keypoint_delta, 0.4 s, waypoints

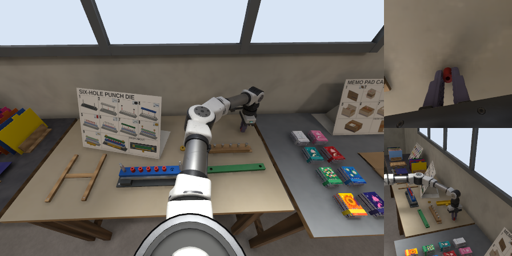R 292 592 588, 0 100 0, -4 0 100, 14. Base. Camera 613, 0 71 71, 100 0 0

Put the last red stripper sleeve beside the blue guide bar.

R465464474500500513501500485 B500500500
